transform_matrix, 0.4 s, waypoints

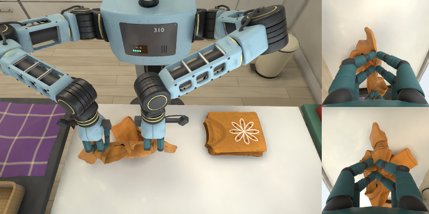R 473 -141 155, 10 1 -99, -99 0 -10, 0, tips 19 -10 129, 19 6 127, -19 5 128, -19 -5 128. L 473 30 176, 11 0 -99, 99 0 11, 0, tips 19 10 129, 19 -5 128, -19 -7 129, -19 8 128. Base. Camera 715 58 749, -54 -2 -84, -2 100 -1
right matrix: -0.003 -0.995 0.104 0.473 -1.000 0.005 0.011 -0.141 -0.011 -0.104 -0.994 0.155; gripper: 0.000; thumb: 0.019 -0.010 0.129; index: 0.019 0.006 0.127; middle: -0.019 0.005 0.128; ring: -0.019 -0.005 0.128
left matrix: -0.003 0.994 0.110 0.473 1.000 0.003 0.000 0.030 0.000 0.110 -0.994 0.176; gripper: 0.000; thumb: 0.019 0.010 0.129; index: 0.019 -0.005 0.128; middle: -0.019 -0.007 0.129; ring: -0.019 0.008 0.128
base: 0.000 0.000 0.000

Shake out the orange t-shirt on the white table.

right matrix: -0.002 -0.960 0.282 0.469 -1.000 0.002 0.000 -0.138 0.000 -0.282 -0.960 0.227; thumb: 0.019 0.009 0.119; index: 0.019 -0.018 0.113; middle: -0.019 -0.019 0.112; ring: -0.019 0.019 0.113
left matrix: 0.001 0.959 0.282 0.469 1.000 -0.003 0.004 0.039 0.005 0.282 -0.959 0.257; thumb: 0.019 -0.007 0.120; index: 0.019 0.019 0.112; middle: -0.019 0.020 0.111; ring: -0.019 -0.019 0.111
